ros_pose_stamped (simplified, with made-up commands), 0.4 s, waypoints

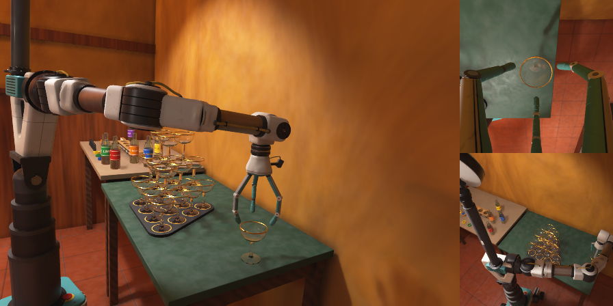R 429 -682 147, 0 0 -100, -73 -68 0, 103, tips 0 -58 199, 50 29 199, -50 29 200. Base. Camera -309 -1207 534, 74 65 -20, 67 -74 7
pose: {position: {x: 0.4291, y: -0.6818, z: 0.1469}, orientation: {x: -0.917, y: 0.399, z: 0.000, w: 0.000}}
gripper: {position: 0.1035}
thumb: {thumb_x: 0.0000, thumb_y: -0.0584, thumb_z: 0.1990}
index: {index_x: 0.0502, index_y: 0.0290, index_z: 0.1995}
middle: {middle_x: -0.0503, middle_y: 0.0290, middle_z: 0.1996}
base: {forward: 0.0000, left: 0.0000, turn_left: 0.000}

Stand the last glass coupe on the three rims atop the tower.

pose: {position: {x: 0.4296, y: -0.6822, z: 0.1135}, orientation: {x: -0.917, y: 0.399, z: 0.000, w: 0.000}}
gripper: {position: 0.1038}
thumb: {thumb_x: 0.0000, thumb_y: -0.0587, thumb_z: 0.1990}
index: {index_x: 0.0504, index_y: 0.0293, index_z: 0.1995}
middle: {middle_x: -0.0505, middle_y: 0.0292, middle_z: 0.1996}
base: {forward: 0.0000, left: 0.0002, turn_left: 0.000}
